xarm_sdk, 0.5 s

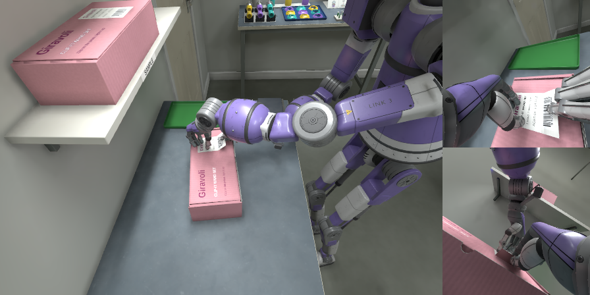R 504 -90 917, 83 -1 -56, 56 -1 83, 0, tips 15 41 124, 17 53 125, 6 44 63, -10 43 56. L 584 -78 911, -5 6 -100, -63 77 8, 26, tips 15 -26 124, 21 -66 125, 4 -67 125, -12 -68 122. Base. Camera 523 555 1552, 0 -69 -73, -100 7 -6
right.set_servo_cartesian([503.5, -90.4, 916.7, 124.3, -0.2, 88.9])
right.set_gripper_position(0)
right.move_thumb(14.9, 41.4, 123.7)
right.move_index(16.5, 52.7, 125.1)
right.move_middle(6.5, 44.4, 63.4)
right.move_ring(-10.0, 42.9, 56.1)
left.set_servo_cartesian([583.8, -78.3, 911.3, 175.5, -0.1, -140.7])
left.set_gripper_position(228)
left.move_thumb(14.7, -25.8, 124.3)
left.move_index(20.9, -66.1, 124.9)
left.move_middle(4.1, -67.1, 124.9)
left.move_ring(-12.2, -68.3, 121.5)
base.move(0.0, 0.0, 0.0)

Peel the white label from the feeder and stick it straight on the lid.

right.set_servo_cartesian([503.8, -86.2, 923.7, 125.4, -0.1, 89.4])
right.set_gripper_position(1)
right.move_thumb(15.4, 36.7, 123.2)
right.move_index(16.6, 57.7, 125.0)
right.move_middle(6.5, 44.4, 63.9)
right.move_ring(-10.0, 41.4, 56.1)
left.set_servo_cartesian([583.0, -77.0, 907.9, 175.0, -0.1, -140.7])
left.set_gripper_position(268)
left.move_thumb(14.9, -25.6, 124.3)
left.move_index(20.9, -72.0, 126.9)
left.move_middle(4.1, -70.0, 125.9)
left.move_ring(-12.2, -68.4, 121.5)
